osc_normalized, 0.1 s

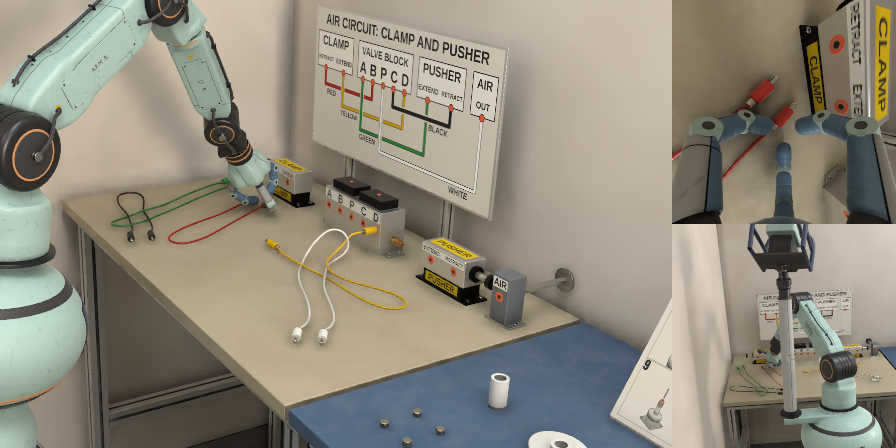R 593 288 20, 55 22 -81, 70 -65 30, 28, tips 0 -22 133, 19 11 132, -19 11 133. Base. Camera -370 -1398 671, 53 78 -34, 83 -55 4

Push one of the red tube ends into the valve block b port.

[0.006, 0.005, -0.019, 0.000, 0.000, 0.000, 0.61, 0.000, 0.000, 0.000, 0.000, 0.000, 0.000, 0.000, 0.000, 0.000, 0.000, 0.000, 0.000]
